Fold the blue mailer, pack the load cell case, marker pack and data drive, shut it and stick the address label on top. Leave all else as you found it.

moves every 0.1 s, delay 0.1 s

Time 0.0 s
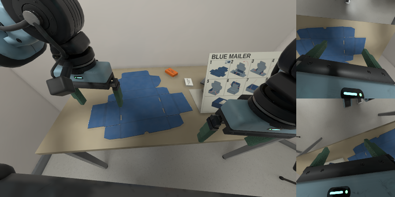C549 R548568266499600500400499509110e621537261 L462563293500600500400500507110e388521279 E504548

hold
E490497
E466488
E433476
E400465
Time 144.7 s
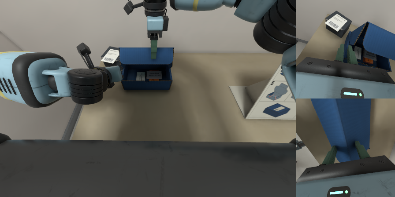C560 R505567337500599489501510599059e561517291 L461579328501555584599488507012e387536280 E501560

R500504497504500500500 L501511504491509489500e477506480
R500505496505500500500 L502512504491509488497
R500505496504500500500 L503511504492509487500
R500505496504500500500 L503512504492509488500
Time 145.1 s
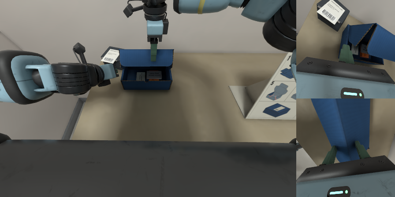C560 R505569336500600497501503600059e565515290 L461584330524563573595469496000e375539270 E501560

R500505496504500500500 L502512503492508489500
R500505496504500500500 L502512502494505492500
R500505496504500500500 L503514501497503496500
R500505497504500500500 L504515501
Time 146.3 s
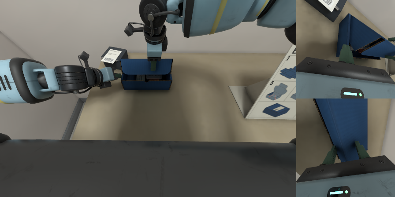C560 R505579335500598522501478598057e573514289 L463593331539564566589456490000e372544267 E501560

R501514502507500500500
R501514500510500499500
R501514497512500499500
R501512495512500500500e501494498
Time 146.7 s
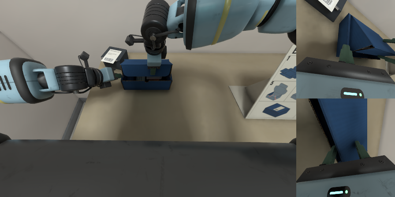C560 R505584335501594535501465594058e574515289 L463593331539564566589456490000e372544267 E501560

R501510493511500500500e500494498
R500508493500500500500e498499500
R500507493488500500500
R500505495483500500500
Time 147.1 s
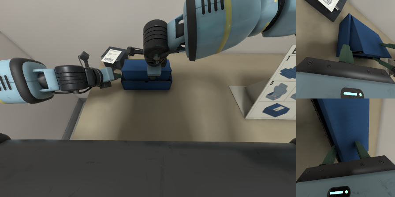C560 R505588332500591541501459591059e575513289 L463593331539564566589456490000e372544267 E501560

R500505495482500500500 L500503500
R500505496482500500500 L498493500
R499505496482500500500 L494481500499500501540
R499505497482500499500 L486470503499500499500
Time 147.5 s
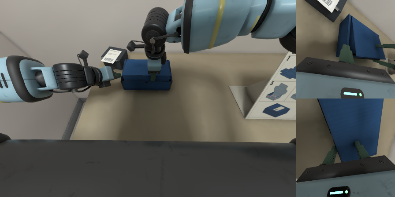C560 R505590330500599517501483599058e574517290 L463591331539565565589456491000e372543266 E501560

R499506498482499500500 L477469506498499496500
R500509499482499500500 L468482513496499491500e481491473
R499511500483500500500 L463497519494499486500e482497472
R499508500489500500500 L461503521494499484500
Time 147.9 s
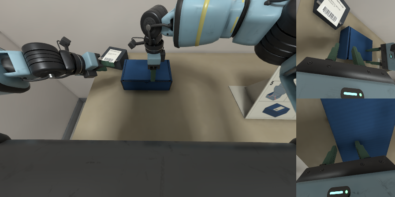C560 R505592329500600491501509600058e569524292 L452581335544564562585447494040e366538259 E501560

L462504520494498484500
R500495498 L464505520494498485500e493513486
R500482497 L464505521494498485500e495521489
R501472498499501500494 L463505520494498484500e498522494
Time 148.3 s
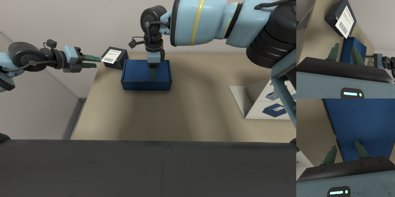C560 R505591328500599484501516599058e567527293 L435583343558558558570429501040e361541250 E501560

R505471498499504501500 L461505520494499484500e500522496
R511477500499508503494 L459505521494499483500
R517485502499513504500 L460505522493498482500
R520491503498516505494 L461505522493498483500
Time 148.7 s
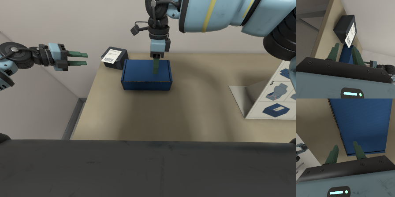C560 R509580328496599484509517598046e571521291 L418585352570547554550414510040e361550248 E501560

R521492504497516505500 L461505522494499483500
R521492504497516505494 L468505518495499486500
R521492504498516505500 L483503510497499493500
R522492504498516505494
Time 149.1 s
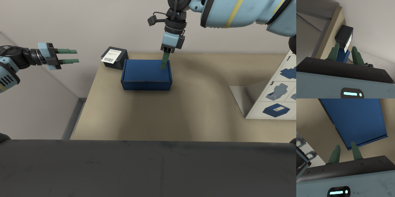C560 R518577330484597483531522592035e583521289 L403587360579534552529406518040e366557255 E501560

R522492503498517505500 L500499500
R521492504498517505494e525496489
R521492504498516505500
R521492504498516505494
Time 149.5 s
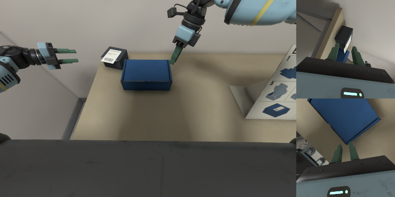C560 R527573331472595486552527581023e594520284 L403586361578534552529406519040e367557256 E501560

R522492504498517505500
R518493503498514504494
R510496502499507502500
R502499501499502500497
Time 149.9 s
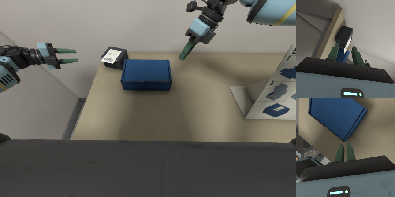C560 R535570333463593490566533567011e604520279 L403586361578534552529406519040e367557257 E501560

hold
R500501500500500500497
hold
hold
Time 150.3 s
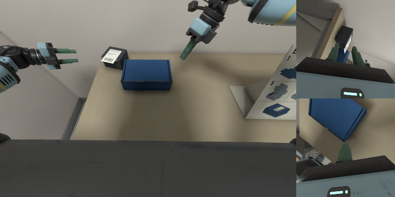C560 R536570333463593490567533567000e605520279 L403586361578534552529406519040e367557256 E501560

B500499500
B499494500
B497486500
B495479501
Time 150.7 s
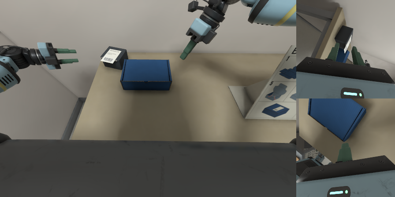C560 R536570333464593490567533567000e606520279 L403587361578534552528406519040e368557256 E501560

B493473501
B492469501
B492469500
B493470500
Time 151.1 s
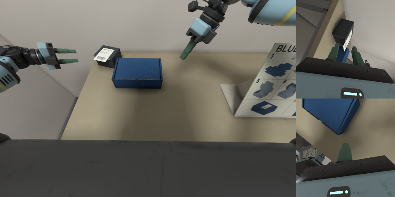C560 R536570333463593490566533567000e605520279 L403586361578534552529406519040e367557257 E501560

R499500500 B494474501
B495479501
B497486500
hold
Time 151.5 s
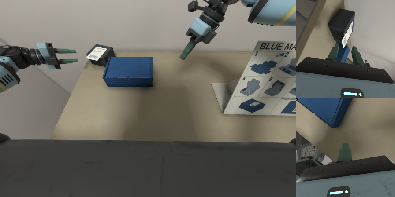C560 R535570333463592490566534567000e604520279 L403586361578534552529406519040e366557257 E501560

hold
hold
hold
hold
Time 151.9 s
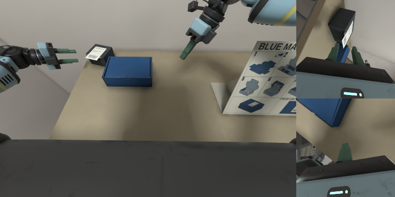C560 R536570333463593490566533567000e605520279 L403587361578534552529406519040e367557256 E501560

hold
hold
hold
L512504503
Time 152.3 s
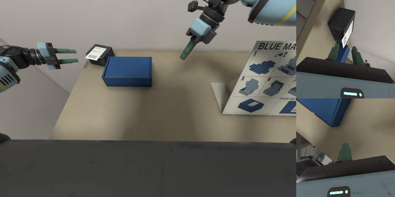C560 R536570333463593490566533567000e605520279 L403586361578534552529406519040e367557256 E501560

L524509505500501500500
L527511507
L522509508
L519507508
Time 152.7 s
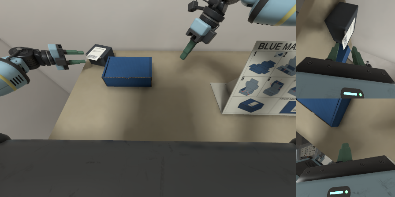C560 R536570333463593490566533567000e605520279 L412590363579534551529406519040e369559259 E501560

L515506508
L509504506
hold
hold
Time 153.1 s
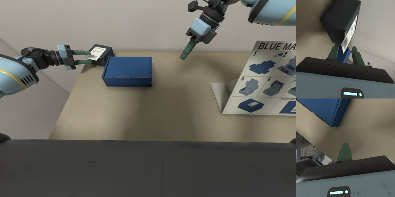C560 R536570333463593490566533567000e605520279 L417592366579534551529406519040e372561262 E501560

L499500499500500500494
hold
L500500500500500500494
hold
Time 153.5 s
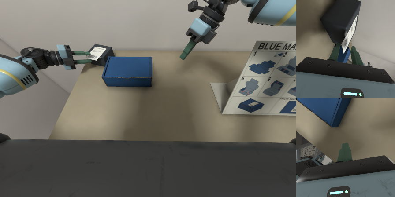C560 R536570333463593490566533567000e605520279 L417592366579534551529406519029e372561262 E501560

L500500500500500500494
hold
L500500500500500500494
hold
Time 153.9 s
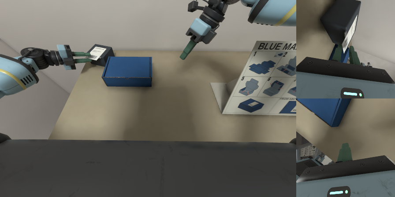C560 R536570333463593490566533567000e605520279 L417592366579534551529406519017e372561262 E501560

L500500500500500500494
hold
L500500500500500500497
hold
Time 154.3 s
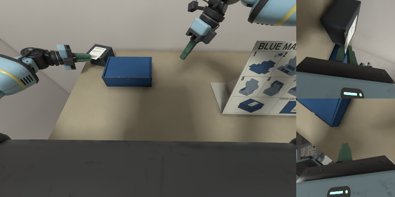C560 R536570333463593490566533567000e605520279 L417592366579534551529406519006e372561262 E501560

L500500500500500500497
hold
hold
hold
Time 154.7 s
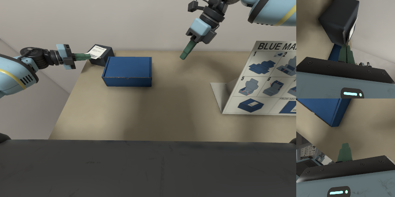C560 R536570333463593490566533567000e605520279 L417591366579533552528406518001e372561262 E501560

hold
L500498501
L500492502
L500486503
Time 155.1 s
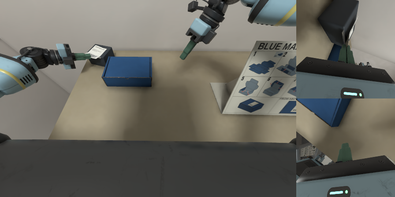C560 R536570333463593490566533567000e605520279 L417590366579534551528406518000e372561262 E501560

L501482504
L502481505
L502481506
L502479506
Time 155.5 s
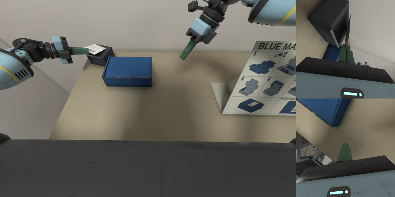C560 R536570333463593490566533567000e605520279 L418583368579534551529406519000e372558263 E501560

L501477504
L501475503
L500474503
L500484502
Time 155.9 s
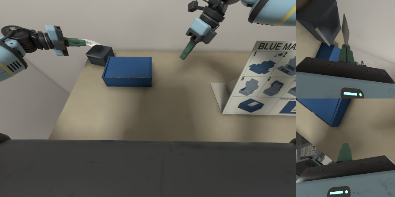C560 R536570333463593490566533567000e605520279 L418572370579534551529406519000e372553265 E501560

L500495501
hold
hold
R493502504499507502500 L519500491500497500500
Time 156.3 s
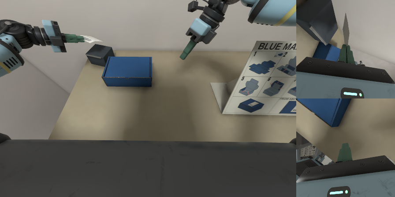C560 R536570333463593490566533567000e605520279 L418570370579535551529406519000e372552265 E501560

R486505509498515504500 L538500481500494500500
R483506511498518505500 L545500476501493499500
R483505511498517506500 L543499477501493499500e489486487
R484505510498516505500 L541499479500493500500e493480493
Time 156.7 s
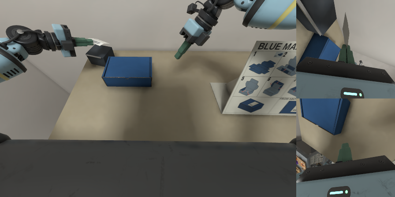C560 R529572337455589497578541548000e603522280 L436570362573534559527406521000e366549258 E501560

R486505509499515505500 L537499481500494500500
R488503507499512504500 L530500484500496500500
R493502505499508502500 L520499489500497500500
R495501504500505501500 L513500493
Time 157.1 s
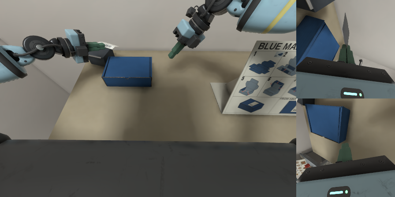C560 R524573340451587503582546534000e603522281 L448570355569534564525406523000e366541258 E501560

R496501503500504502500 L511500494499498500500e504481505
R496502502500504502500 L513501492499499499500e503489504
R496502503500504501500 L514500492e501509501
R496502503499504501500 L511502494499499500500e499523500
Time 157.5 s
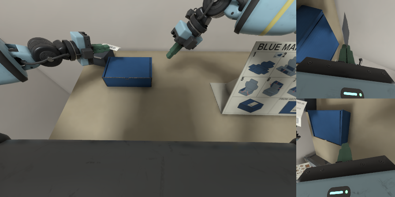C560 R522574341449586506583548528000e602523281 L453570352568534565524406524000e367534260 E501560

R495499503499505501500 L509499496500497500500e500521500
R494501503499506502500 L514500493500497500500e502520502
R491503505500509503500 L524500488500496500500e505524505
R489505507499512503500 L530500486500495500500e508524509
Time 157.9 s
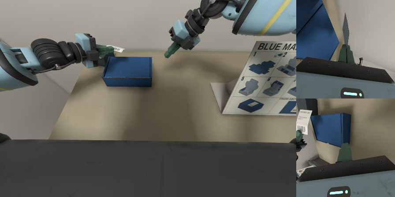C560 R520575343448585509584550520000e601523282 L459570350565535568524406525000e367543260 E501560

R487504509498514504500 L534499483501494500500e513525513
R485505510498516505500 L539500480501493500500e521532518
R484505510498517505500 L531504484500494499500e519534513
R483506511498517505500 L514514492500497499500e513531503
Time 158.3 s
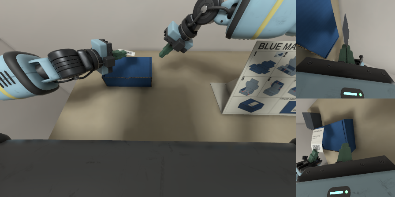C560 R514577347445582519583556500000e599522283 L475570342558534574521406527000e373555266 E501560

R483506511498517505500 L502521498e506527495
R483505511499517505500 L499521498e503524492
R484505511499518506500 L500520496e503523491
R484505511498518506500 L501518495e503523490
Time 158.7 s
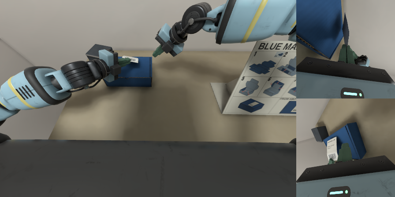C560 R506579353446577533574563475000e592519285 L476580340557534575521406527000e377569264 E501560

R483505511498518505500 L501517495e504522490
R483505511498517505500e472481503 L500515495e504520490
R483506511498517505500e469482502 L499512495e503517490
R484505511498518505500e471489503 L500509495e502514492
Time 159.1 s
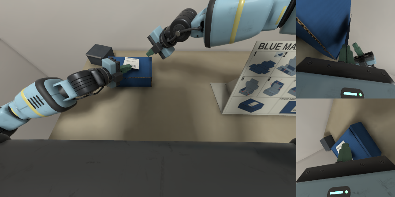C560 R499582357449575543561566457000e584514287 L476586338557534574521406527000e378577261 E501560

R488503508499514504500e479494502 L501506497
hold
hold
hold
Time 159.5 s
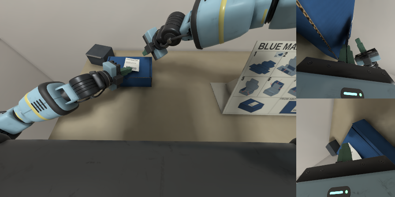C560 R495582360453573549551568448000e575511287 L477588337557534574521406527000e379580259 E501560

R496501500
R478506502e486514507
R461511503e471520510
R464518503
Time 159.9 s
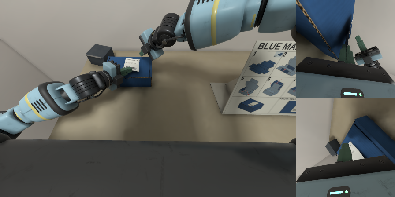C560 R489584360453573549551568447000e572513289 L476588337557534574521406527000e379580259 E501560

R477521502500500500500 L499500500
R490520500
R497514500 L501500500500500500514
R500508500 L501499499
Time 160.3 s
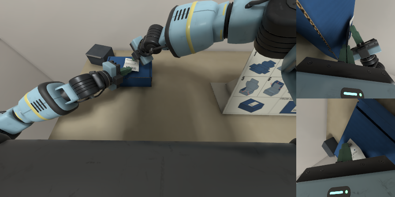C560 R480592361452573549550569448000e562520292 L476588337557534575521406527003e379580259 E501560

L500498499e502505498
Le502505497
L499500499
L492498491
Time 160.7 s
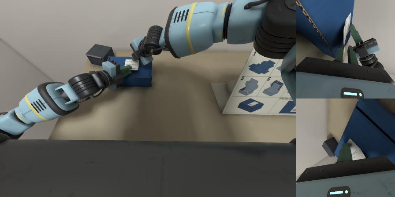C560 R480592361452572550550569448000e562520292 L476588337557534574521406527014e379582258 E501560

L483494482
L475490480
R500506500 L469488482
R500501500 L462484485
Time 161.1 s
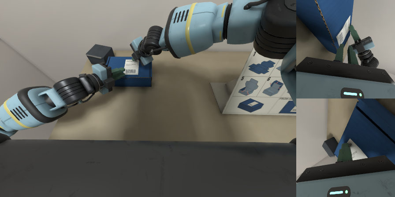C560 R480592361452572550550569448000e562520292 L466584328557534575521406527014e369576249 E501560

R500495498 L456481487
R496494489 L454480487
R492497481e501495499 L455480487
R493506485e500503501 L455480487
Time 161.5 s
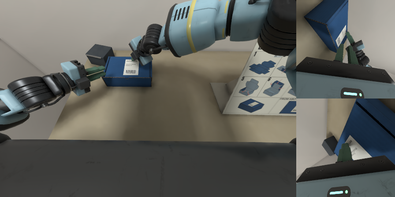C560 R478590358453573549551568447000e562518291 L449576323557534574521406527014e359562236 E501560

R498512495e499507502 L458482489
R500510500 L474488493
R500506500 L491496498
R500500500
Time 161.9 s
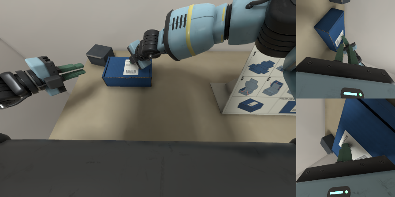C560 R477592356452572550550569448000e562519292 L435569319557534575521406527014e352541222 E501560

R501495498
R501493489e507496499
R500496480e511500500
R500506485e507504501 L500500500
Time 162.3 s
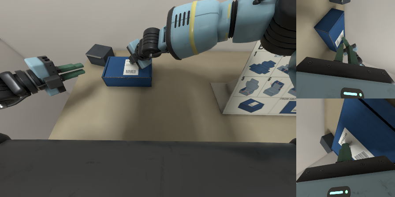C560 R477590352453573549551568447000e564518291 L435569319557534574521406527014e353540221 E501560

R500513495
R499511500
R500506499
R500500500
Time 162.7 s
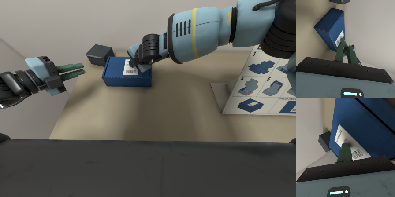C560 R477592350452572550550569448000e566520292 L435570319557534575521406527014e352541221 E501560

R500494498
R499492489e506497499
R500496480e511503500
R500507485e508510502
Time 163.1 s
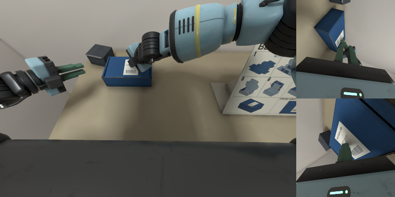C560 R477590346453573549551568447000e567519291 L435570319557534574521406527014e353541221 E501560

R500514495e501512503
R499510500
R500506500
R500500500
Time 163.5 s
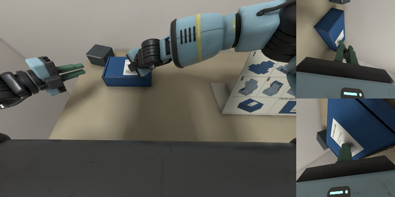C560 R477593344452572550550569448000e569522292 L435570319557534575521406527014e353541221 E501560

R500493498
R500492489
R500496480
R500507485e506512502
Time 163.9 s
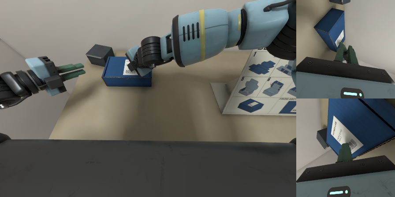C560 R477591339453573549551568447000e571521291 L435570319557534574521406527014e353541221 E501560

R500514495e504520504
R500512500e501512502
hold
hold
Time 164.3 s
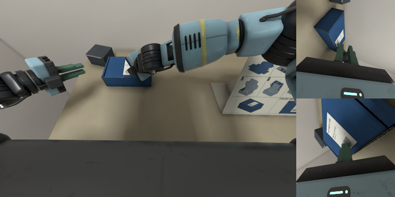C560 R477592338452572550550569448000e572524292 L435569319557534574521406527014e352541221 E501560

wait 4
L500501501
L499501502
hold
hold
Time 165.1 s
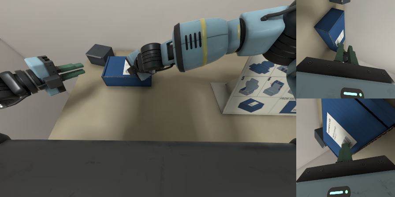C560 R477592338452573550550569448000e572524292 L435569319557534575521406527014e352541221 E501560

hold
R500491500
R502474500499500499540e503479495
R508459504500500500540e509472492
